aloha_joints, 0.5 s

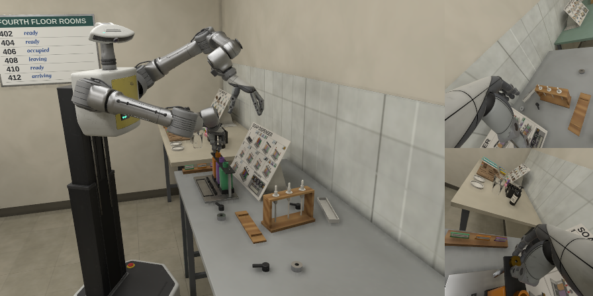R joints 76 12 -86 101 56 -47 27, 465 249 1002, -1 -1 -100, 9 100 -1, 15, tips 16 32 134, 26 65 135, 5 61 134, -11 44 63. L joints 115 36 -96 81 -95 66 -108, 673 -41 1269, 0 0 -100, -100 0 0, 104, tips 9 10 133, 25 -112 135, 6 -113 135, -11 -113 131. Torso joints 858. Base. Camera 941 -1422 1550, -24 92 -30, 97 25 -3
[2.003, 0.623, -1.667, 1.407, -1.654, 1.155, -1.878, 1.00, 0.009, 0.010, 0.133, 0.025, -0.112, 0.135, 0.006, -0.113, 0.135, -0.011, -0.113, 0.131, 1.323, 0.212, -1.509, 1.759, 0.986, -0.816, 0.474, 0.14, 0.016, 0.032, 0.134, 0.026, 0.065, 0.135, 0.005, 0.061, 0.134, -0.011, 0.044, 0.063, 0.858, 0.000, 0.000, 0.000]

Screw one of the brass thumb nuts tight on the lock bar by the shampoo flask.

[2.005, 0.624, -1.667, 1.409, -1.654, 1.156, -1.877, 1.00, 0.009, 0.010, 0.133, 0.025, -0.112, 0.135, 0.006, -0.113, 0.135, -0.011, -0.113, 0.131, 1.235, 0.181, -1.483, 1.808, 0.699, -1.017, 0.868, 0.00, 0.019, 0.068, 0.118, 0.022, 0.047, 0.127, 0.005, 0.047, 0.127, -0.011, 0.047, 0.060, 0.857, 0.000, 0.000, 0.000]
